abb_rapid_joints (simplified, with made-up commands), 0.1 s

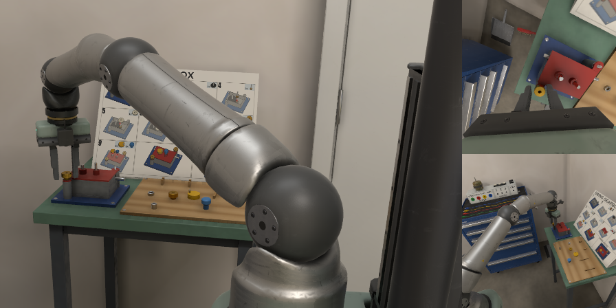R joints 45 66 -13 42 12 73 10, 505 -545 61, 0 0 -100, -90 -43 0, 31. Torso joints 542. Base. Camera 103 604 502, 2 -95 -31, -100 -4 4
MoveAbsJ [44.8,66.2,-13.3,41.6,12.4,73.3,10.5], v10, fine, tool0;
g_MoveTo 30.8;
Set_torso [541.8];
Set_base [0.0,0.0,0.0];

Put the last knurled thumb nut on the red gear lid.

MoveAbsJ [44.9,65.1,-13.4,40.7,12.3,75.2,10.5], v80, fine, tool0;
